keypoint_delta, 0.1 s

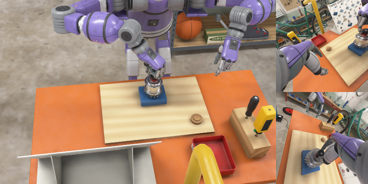R 88 967 944, -1 100 0, 91 1 -42, 12, tips 14 28 124, 15 66 125, 6 44 69, -10 40 61. L 347 961 991, -26 96 2, 8 0 100, 33, tips 15 -13 124, 15 -80 126, 6 -44 74, -10 -40 66. Camera 1119, 2 75 66, 100 -2 0

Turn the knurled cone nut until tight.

R499500501519500502487500498t502514496i502486496m500500498r500500498 L500500500500499504500499495t500500500i500500500m500500500r500500500
